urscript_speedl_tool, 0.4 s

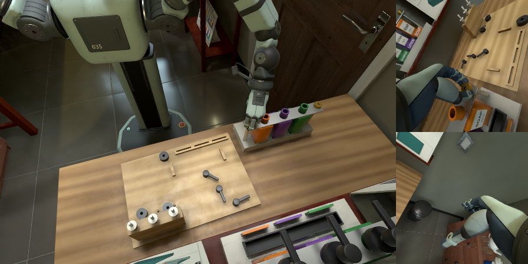R -628 296 294, 1 100 -1, -22 -1 -98, 81, tips 13 -10 103, 18 89 104, 3 90 105, -11 90 102. L 146 603 420, 0 100 1, 20 -1 98, 17, tips 14 -24 104, 20 -53 105, 5 -55 105, -8 -35 48. Base. Camera 1536, -3 84 54, 100 3 0

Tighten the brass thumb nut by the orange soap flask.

speedl(in_tool([0.000, 0.001, 0.000, 0.00, 0.00, 0.00]), a=5) # right
rq_move(0) # right
set_thumb([0.000, 0.000, 0.000]) # right
set_index([0.000, 0.000, 0.000]) # right
set_middle([0.000, 0.000, 0.000]) # right
set_ring([0.000, 0.000, 0.000]) # right
speedl(in_tool([-0.001, 0.001, -0.002, 0.01, -0.01, 2.07]), a=5) # left
rq_move(248) # left
set_thumb([0.000, 0.000, 0.000]) # left
set_index([0.000, -0.003, 0.000]) # left
set_middle([0.000, 0.000, 0.000]) # left
set_ring([0.000, -0.002, 0.000]) # left
set_base([0.000, 0.000, 0.000])
